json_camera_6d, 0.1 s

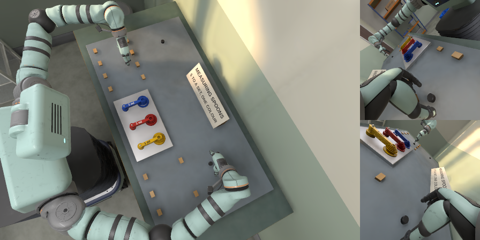R 138 177 831, -8 29 95, -17 -95 28, 59, tips 13 -10 103, 13 87 105, 5 37 62. L -260 -294 961, -8 29 95, -42 -88 23, 34, tips 13 -7 104, 13 -70 105, 5 -37 62. Base. Camera 898, 8 -29 -95
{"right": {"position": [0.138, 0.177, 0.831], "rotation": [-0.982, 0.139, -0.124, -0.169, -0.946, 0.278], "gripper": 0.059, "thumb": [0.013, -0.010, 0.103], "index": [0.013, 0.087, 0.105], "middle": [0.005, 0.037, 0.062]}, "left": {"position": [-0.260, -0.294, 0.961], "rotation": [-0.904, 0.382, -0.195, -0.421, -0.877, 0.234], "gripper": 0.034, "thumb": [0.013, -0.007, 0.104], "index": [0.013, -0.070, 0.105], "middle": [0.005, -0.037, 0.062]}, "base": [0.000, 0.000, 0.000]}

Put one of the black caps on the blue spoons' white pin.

{"right": {"position": [0.138, 0.177, 0.831], "rotation": [-0.982, 0.139, -0.124, -0.169, -0.946, 0.277], "gripper": 0.060, "thumb": [0.013, -0.010, 0.103], "index": [0.013, 0.089, 0.104], "middle": [0.006, 0.036, 0.062]}, "left": {"position": [-0.261, -0.290, 0.972], "rotation": [-0.904, 0.382, -0.194, -0.420, -0.877, 0.233], "gripper": 0.024, "thumb": [0.013, -0.014, 0.104], "index": [0.013, -0.063, 0.105], "middle": [0.005, -0.036, 0.063]}, "base": [0.000, 0.000, 0.000]}
